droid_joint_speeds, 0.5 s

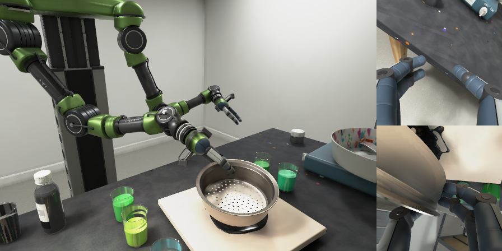R joints -35 35 66 -55 -40 -79, 760 189 112, 63 48 -61, -77 52 -38, 0, tips 0 -6 145, 12 14 145, -12 4 145. L joints 78 13 95 80 -108 55, 382 644 79, 78 15 -61, 41 -86 32, 42, tips 0 30 146, 12 -29 147, -12 -29 147. Torso joints 539. Camera 1153 -252 436, -76 57 -31, 60 80 -1

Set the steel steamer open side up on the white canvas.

[0.00, 0.03, -0.21, -0.16, 0.07, 0.18, 1.00, 0.000, 0.000, 0.000, 0.000, 0.000, 0.000, 0.000, 0.000, 0.000, 0.00, 0.00, 0.00, 0.00, 0.00, 0.00, 0.66, 0.000, 0.000, 0.000, 0.000, 0.000, 0.000, 0.000, 0.000, 0.000, 0.000]
